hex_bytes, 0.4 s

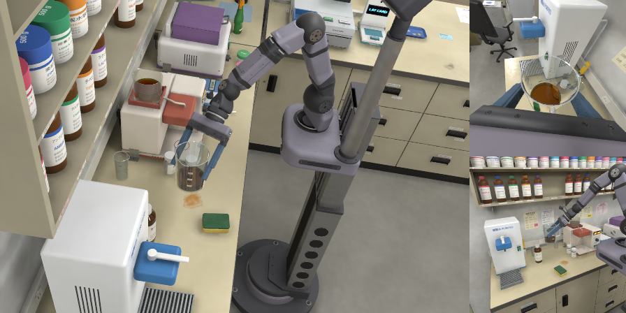R 3 1091 1025, -36 64 -68, -88 1 48, 100. Camera 2204, 9 70 71, 99 -13 0

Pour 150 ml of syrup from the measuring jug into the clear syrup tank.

778534ABAAC37E559A4C0
